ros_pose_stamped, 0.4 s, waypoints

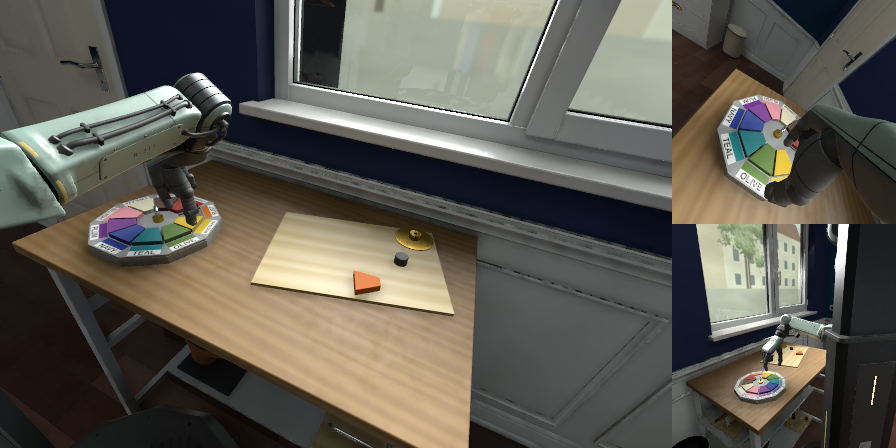R 225 294 91, 3 0 -100, -49 87 -1, 46, tips 19 12 149, 19 100 150, 8 53 88, -14 50 77. Camera 295 -327 440, 37 76 -54, 92 -37 10
pose: {position: {x: 0.2253, y: 0.2935, z: 0.0906}, orientation: {x: -0.255, y: 0.967, z: -0.004, w: 0.012}}
gripper: {position: 0.0458}
thumb: {thumb_x: 0.0190, thumb_y: 0.0116, thumb_z: 0.1487}
index: {index_x: 0.0190, index_y: 0.1000, index_z: 0.1500}
middle: {middle_x: 0.0078, middle_y: 0.0531, middle_z: 0.0879}
ring: {ring_x: -0.0136, ring_y: 0.0496, ring_z: 0.0773}

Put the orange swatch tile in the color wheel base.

pose: {position: {x: 0.3575, y: 0.2095, z: 0.0902}, orientation: {x: -0.351, y: 0.935, z: -0.009, w: 0.056}}
gripper: {position: 0.0447}
thumb: {thumb_x: 0.0189, thumb_y: 0.0121, thumb_z: 0.1487}
index: {index_x: 0.0191, index_y: 0.0996, index_z: 0.1500}
middle: {middle_x: 0.0078, middle_y: 0.0523, middle_z: 0.0892}
ring: {ring_x: -0.0136, ring_y: 0.0489, ring_z: 0.0788}
